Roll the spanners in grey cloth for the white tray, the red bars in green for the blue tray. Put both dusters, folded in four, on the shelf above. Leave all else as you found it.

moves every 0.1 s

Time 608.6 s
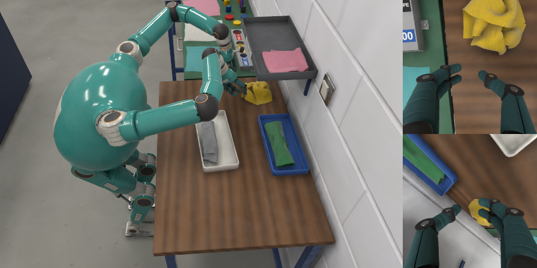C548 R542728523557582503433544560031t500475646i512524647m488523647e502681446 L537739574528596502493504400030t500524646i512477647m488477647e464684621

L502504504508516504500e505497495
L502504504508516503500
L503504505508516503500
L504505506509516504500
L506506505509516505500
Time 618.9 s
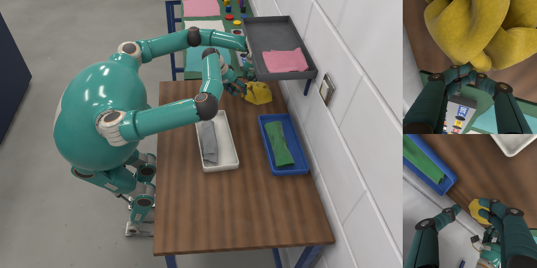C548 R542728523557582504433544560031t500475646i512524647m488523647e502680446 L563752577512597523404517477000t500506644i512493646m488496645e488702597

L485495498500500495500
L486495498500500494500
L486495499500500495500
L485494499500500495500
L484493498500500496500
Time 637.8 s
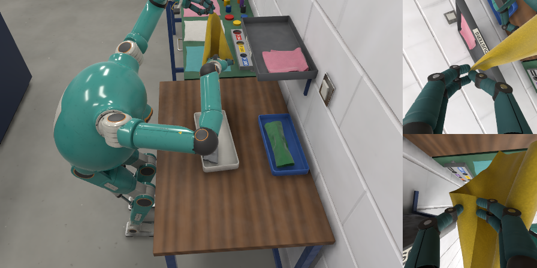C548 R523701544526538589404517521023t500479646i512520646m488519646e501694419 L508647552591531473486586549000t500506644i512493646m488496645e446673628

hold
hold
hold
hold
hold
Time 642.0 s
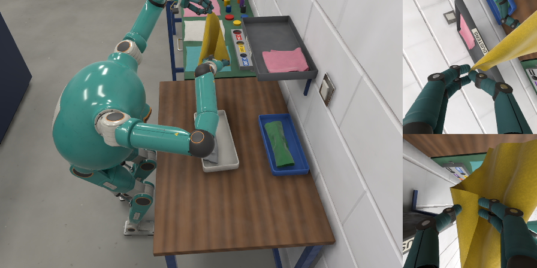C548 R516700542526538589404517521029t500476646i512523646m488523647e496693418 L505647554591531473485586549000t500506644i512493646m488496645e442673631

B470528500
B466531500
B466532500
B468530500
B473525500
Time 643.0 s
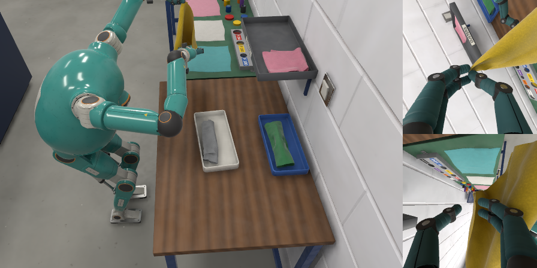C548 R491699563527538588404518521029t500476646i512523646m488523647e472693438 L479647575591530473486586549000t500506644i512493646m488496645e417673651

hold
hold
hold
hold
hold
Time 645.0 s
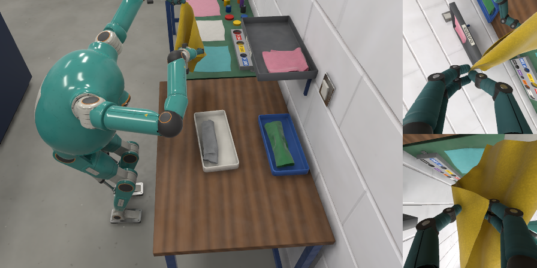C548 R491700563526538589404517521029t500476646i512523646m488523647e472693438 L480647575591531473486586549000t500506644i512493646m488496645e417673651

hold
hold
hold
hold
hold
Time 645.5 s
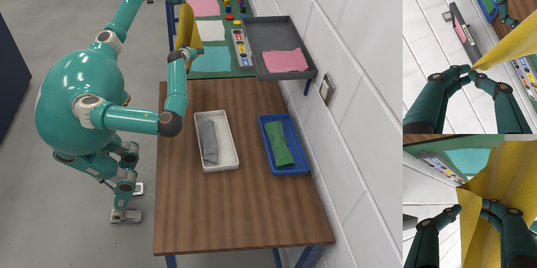C548 R491700563526538589404517521029t500476646i512523646m488523647e472693438 L480647575591531473486586549000t500506644i512493646m488496645e417673651

hold
hold
hold
hold
hold
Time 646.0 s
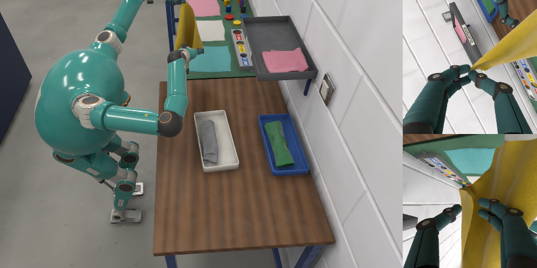C548 R491700563526538589404517521029t500476646i512523646m488523647e472693438 L480647575591531473486586549000t500506644i512493646m488496645e417673651

hold
hold
hold
hold
hold
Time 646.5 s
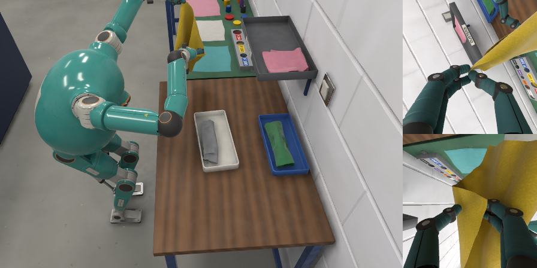C548 R491700563526538589404517521029t500476646i512523646m488523647e472693438 L480647575591531473486586549000t500506644i512493646m488496645e417673651

hold
hold
hold
hold
hold
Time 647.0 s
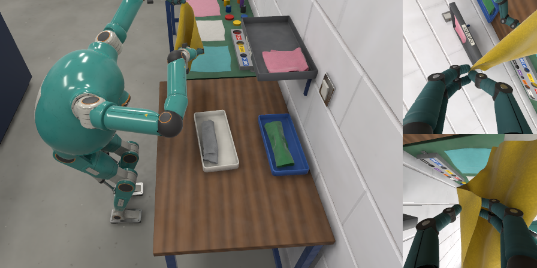C548 R491700563526538589404517521029t500476646i512523646m488523647e472693438 L480647575591531473486586549000t500506644i512493646m488496645e417673651

hold
hold
hold
hold
hold
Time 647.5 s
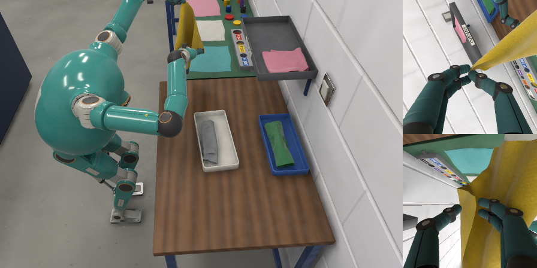C548 R491700563526538589404517521029t500476646i512523646m488523647e472693438 L480647575591531473486586549000t500506644i512493646m488496645e417673651

hold
hold
hold
hold
hold
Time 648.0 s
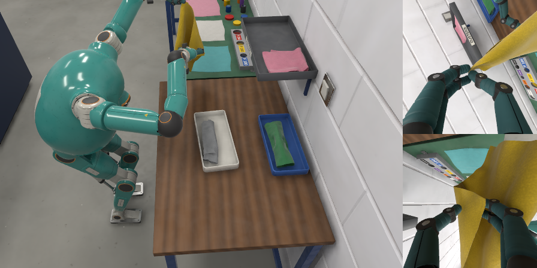C548 R491700563526538589404517521029t500476646i512523646m488523647e472693438 L480647575591531473486586549000t500506644i512493646m488496645e417673651

hold
hold
hold
hold
hold
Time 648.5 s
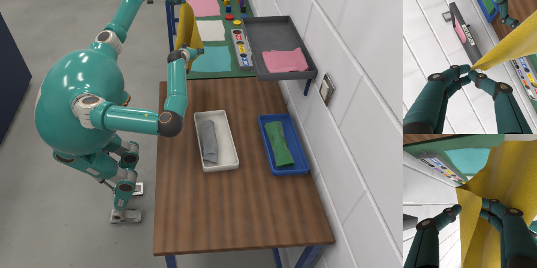C548 R491700563526538589404517521029t500476646i512523646m488523647e472693438 L480647575591531473486586549000t500506644i512493646m488496645e417673651

hold
hold
hold
hold
hold
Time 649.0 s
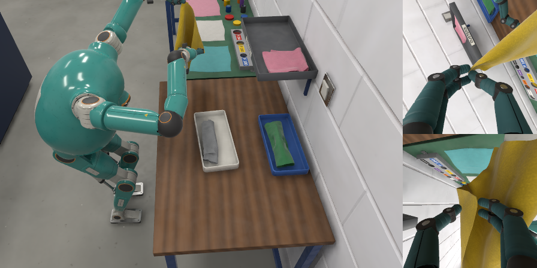C548 R491700563526538589404517521029t500476646i512523646m488523647e472693438 L480647575591531473486586549000t500506644i512493646m488496645e417673651

hold
hold
hold
hold
hold
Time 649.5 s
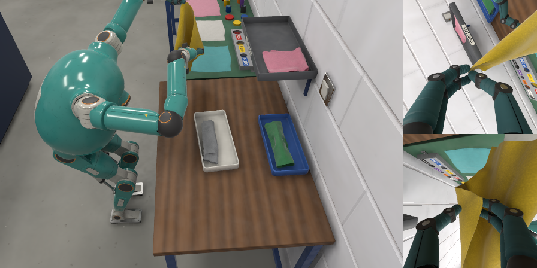C548 R491700563526538589404517521029t500476646i512523646m488523647e472693438 L480647575591531473486586549000t500506644i512493646m488496645e417673651

hold
hold
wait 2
R499500501t500501500
R498500501t500504499i500497500m500497500
R497501501t500504500
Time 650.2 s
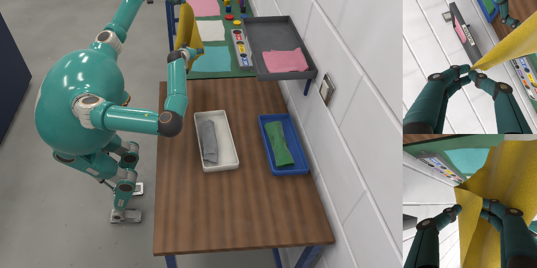C548 R490700563526538589404517521028t500477645i512522646m488522647e472693439 L480647575591531473486586549000t500506644i512493646m488496645e417673651

R497501501t500502500i500499500m500498500
R497501501t500505499i500496499m500496499
R498500501t500505500i500495500m500495500
R498500501
R497500501t500503501i500496501m500496501
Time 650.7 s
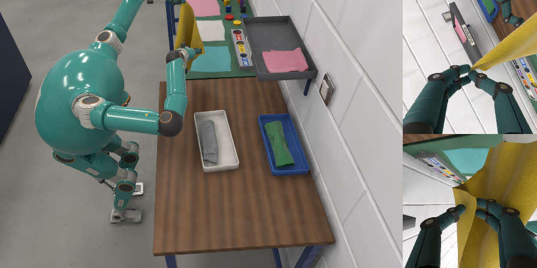C548 R489700564526538589404517521016t500484645i512517646m488517646e472693439 L480647575591531473486586549000t500506644i512493646m488496645e417673651

R497500501t500504500i500496500m500496500
R498500501t500501500i500499500m500499500
Rt500505499i500496499m500496499
Rt500508497i500494498m500494498
Rt500508497i500493498m500493498
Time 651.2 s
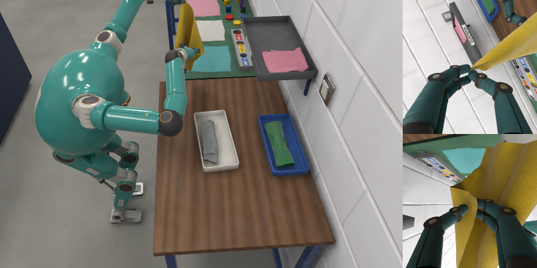C548 R488700564526538589404517521005t500489645i512512646m488512646e472693440 L480647575591531473486586549000t500506644i512493646m488496645e417673651

Rt500506497m500494498
Rt500504499i500496499
hold
hold
Rt500503499i500497499m500497499
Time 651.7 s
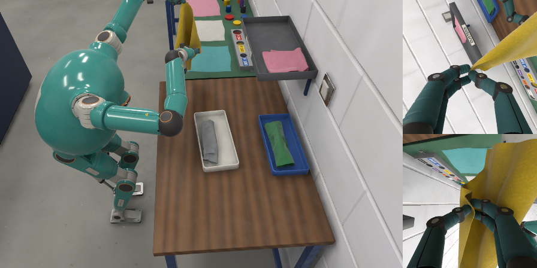C548 R488700564526538589404517521000t500494643i512508645m488508645e472693440 L480647575591531473486586549000t500506644i512493646m488496645e417673651

hold
hold
hold
hold
hold
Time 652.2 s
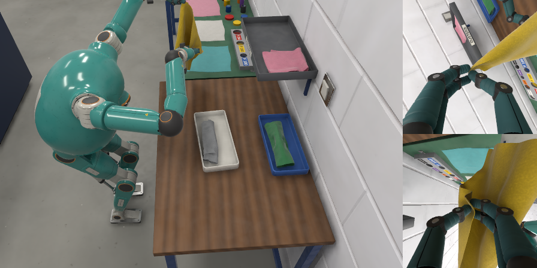C548 R488700564526538589404517521000t500494643i512508645m488508645e472693440 L480647575591531473486586549000t500506644i512493646m488496645e417673651

hold
hold
hold
hold
hold
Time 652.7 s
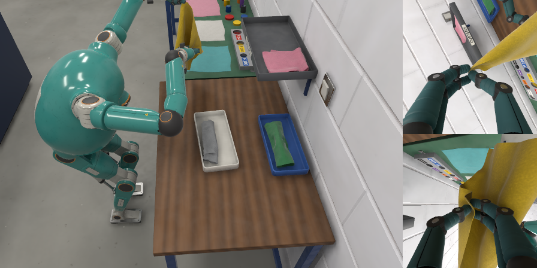C548 R488700564526538589404517521000t500494643i512508645m488508645e472693440 L480647575591531473486586549000t500506644i512493646m488496645e417673651

hold
hold
hold
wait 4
R500500499499500499500
R503499496497500497500 L504502501501499501500
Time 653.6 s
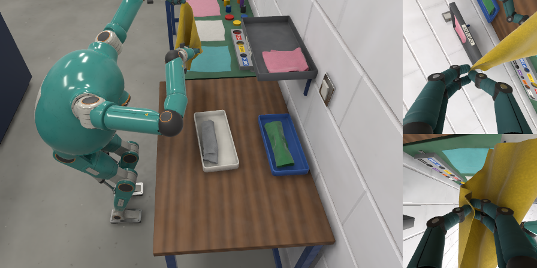C548 R488700564527539588404518521000t500494643i512508645m488508645e472693440 L480647575591531473486586549000t500506644i512493646m488496645e417673651

R507497492494500494500 L508505502502498502500
R510496489492501491500 L511507502503497502500
R510495488491501490500 L512508503504497502500
R510495488491500490500 L512508503504497502500
R510495488491500491500 L513507503503497502500
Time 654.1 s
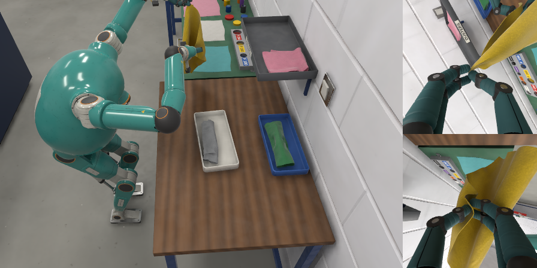C548 R493698558534546582408535518000t500494643i512508645m488508645e470687437 L485651577591535479480583553000t500506644i512493646m488496645e421673649

R511495488490501491500 L513507503503497502500
R511495488490501490500 L512507503503497502500
R510495488491501490500 L512508503503497502500
R510495488491501490500 L512508502503497503500
R510494488491500490500 L512507502504497502500
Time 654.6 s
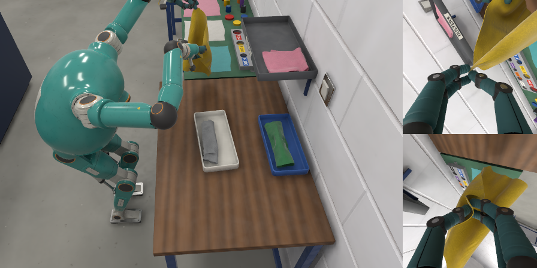C548 R499695552544553573416554511000t500494643i512508645m488507645e468680436 L492655578590540486474579556000t500506644i512493646m488496645e425673647

R510494488491500491500 L511508502504496502500
R510494489491501491500 L511509502503497502500
R510494489491502491500 L511508502503497502500
R510492489490505492500 L513510503502497503500
R511491488490507495500 L514511502502498503500
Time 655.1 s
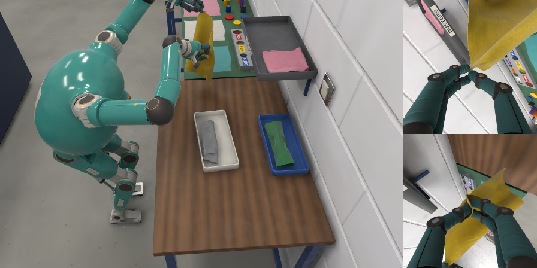C548 R504692545555557561426568503000t500494643i512508645m488507645e466675437 L498660580589545494467574559000t500506644i512493646m488496645e430673644

R511491488491508496500 L514512503502499503500
R512491488491509495500 L514512503502499503500
R511491489491509495500 L514513502502498503500
R511491489491509496500e496484511 L513513502502498503500
R512490488491509496500e495483511 L513513502501498503500
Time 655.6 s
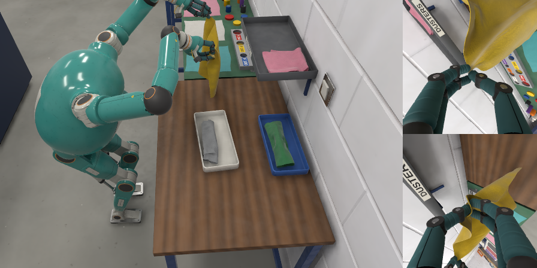C548 R511687538568561541432574502000t500494643i512508645m488507645e464667441 L506667581586550498461569560000t500506644i512493646m488496645e433675643

R512489489491509495500 L513513502501498503500
R511490489490509495500 L514513502502499503500
R511490489490509495500 L514513502502499503500
R511490489491509495500 L513513502502498503500
R511490489491509495500 L513513501502498502500
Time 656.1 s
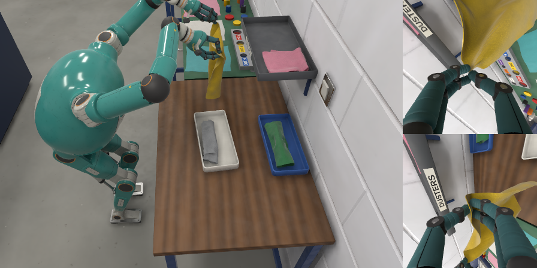C548 R516682532577560521438579499000t500494643i512508645m488507645e462661448 L512673582584555502456566561000t500506644i512493646m488496645e437677641

R511491490492508496500 L512511501501498502500
R509493492493507497500 L510510502501499502500
R505495495496504498500 L506506501
hold
hold
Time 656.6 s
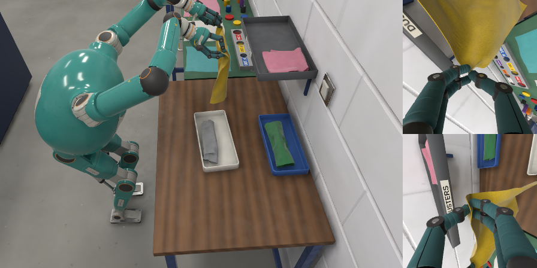C548 R521678527582558505442582497000t500494643i512508645m488507645e461658452 L517678583582557505452563562000t500506644i512493646m488496645e439678640

hold
hold
hold
hold
hold
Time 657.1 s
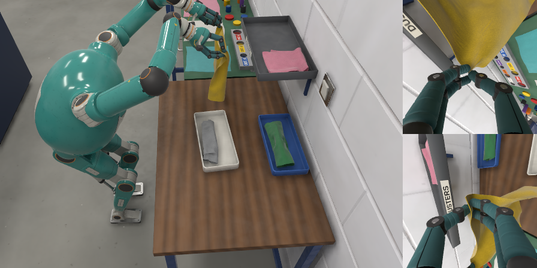C548 R521678527582558505443582497000t500494643i512508645m488507645e461658452 L517678583582557505453563562000t500506644i512493646m488496645e439678640

hold
hold
L500500500500500501500
hold
hold
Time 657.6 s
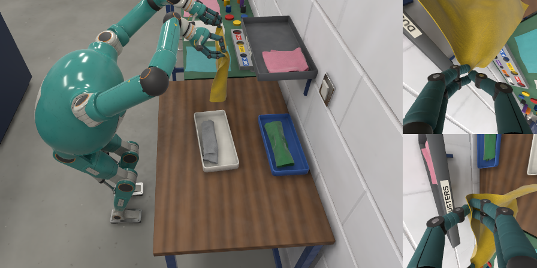C548 R521678527582558505442582497000t500494643i512508645m488507645e461658452 L517678583581558505452563562000t500506644i512493646m488496645e439678639

hold
hold
hold
hold
hold
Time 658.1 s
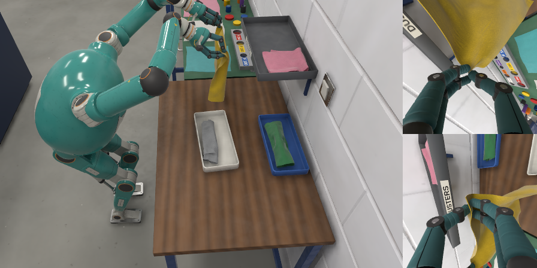C548 R521678527582558505442582497000t500494643i512508645m488507645e461658452 L517678583581558505452563562000t500506644i512493646m488496645e439678639

hold
hold
hold
hold
hold
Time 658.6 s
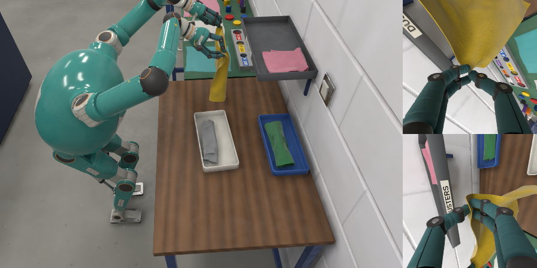C548 R521678527582558505442582497000t500494643i512508645m488507645e461658452 L517678583581558505452563562000t500506644i512493646m488496645e439678639

hold
hold
hold
hold
hold
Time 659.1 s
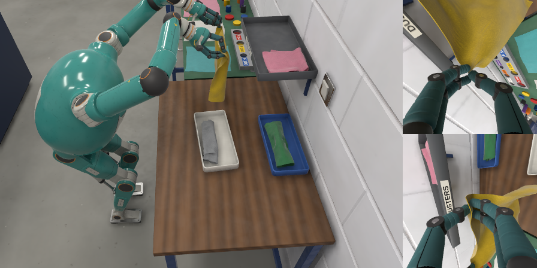C548 R521678527582558505442582497000t500494643i512508645m488507645e461658452 L517678583581558505452563562000t500506644i512493646m488496645e439678639

hold
hold
hold
hold
hold
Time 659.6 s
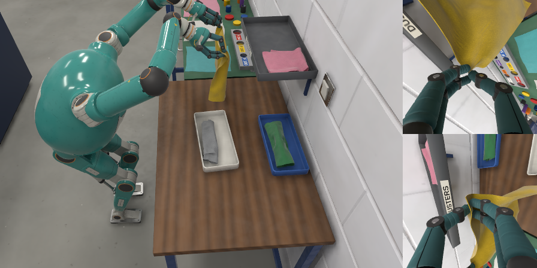C548 R521678527582558505442582497000t500494643i512508645m488507645e461658452 L517678583581558505452563562000t500506644i512493646m488496645e439678639

hold
hold
hold
hold
hold
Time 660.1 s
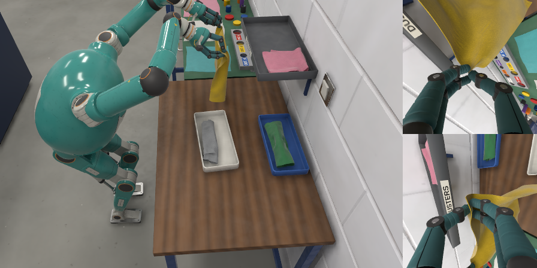C548 R521678527582558505442582497000t500494643i512508645m488507645e461658452 L517678583581558505452563562000t500506644i512493646m488496645e439678639

hold
hold
hold
hold
hold
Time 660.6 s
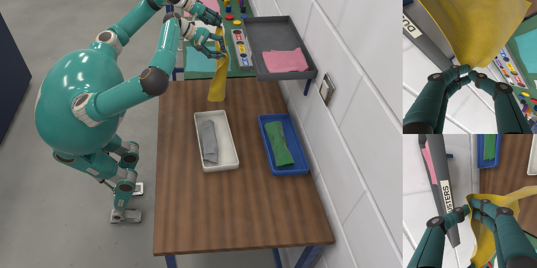C548 R521678527582558505442582497000t500494643i512508645m488507645e461658452 L517678583581558505452563562000t500506644i512493646m488496645e439678639

hold
hold
hold
hold
hold
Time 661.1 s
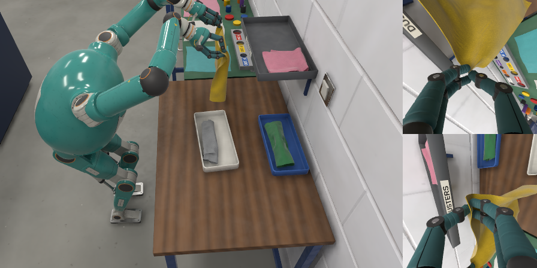C548 R521678527582558505442582497000t500494643i512508645m488507645e461658452 L517678583581558505452563562000t500506644i512493646m488496645e439678639

hold
R502501500499498503500 L502501501
R505501500498496507500 L504502501499499501500
R506501499498495509500 L505502500498498502500
R506502500498495509500 L505502500
